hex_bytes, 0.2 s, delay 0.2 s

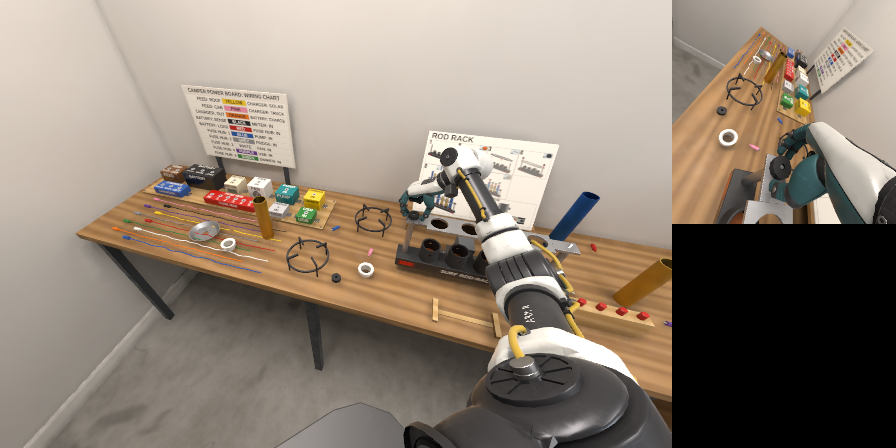R 243 513 611, 0 100 0, -84 0 54, 37, tips 15 21 124, 24 73 125, 6 73 126, -10 40 66, -22 39 59. Base. Head -28 42. Camera 763, 0 67 74, 100 0 0

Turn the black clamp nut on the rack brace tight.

8018098037FF80487BBB38008008008008008008007F4801800800800800800800800800800800800
